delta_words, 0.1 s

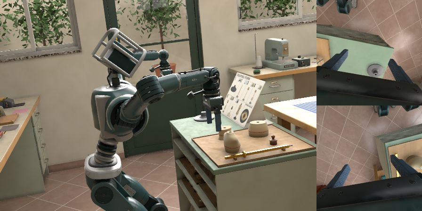R 179 465 1478, 0 100 0, -17 0 99, 110. L 4 450 2263, 0 100 0, -17 0 99, 110. Base. Camera 714, -3 24 97, 99 11 0

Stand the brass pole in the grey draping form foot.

R right 0 L right 0 B501499498
